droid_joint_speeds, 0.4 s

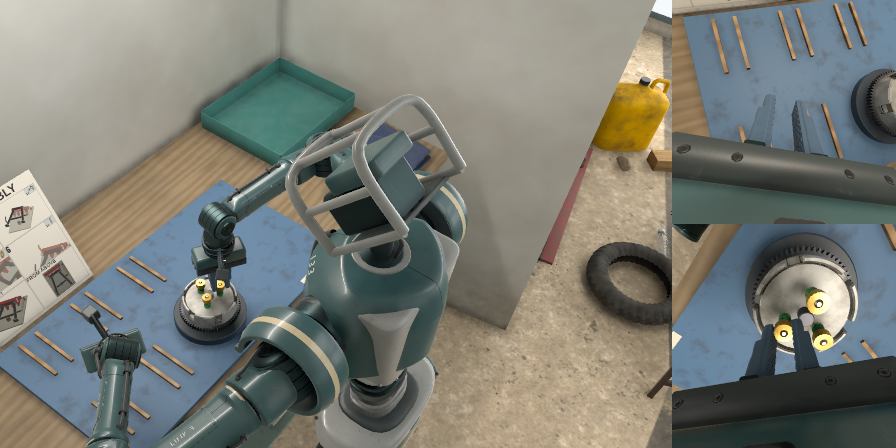R joints 77 19 -92 99 76 -87 112, 409 -18 965, 0 -1 -100, 51 86 0, 19. L joints 52 77 -72 124 52 -41 -148, 457 263 997, 59 -30 -75, -44 -90 1, 21. Torso joints 492. Base. Camera -285 737 2233, 34 -61 -72, -82 -56 9

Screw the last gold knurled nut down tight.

[-0.12, 0.00, 0.13, -0.01, -0.09, -0.11, 1.76, 0.92, 0.00, 0.00, 0.00, 0.00, 0.00, 0.00, 0.00, 0.81, 0.000, 0.000, 0.000, 0.000]
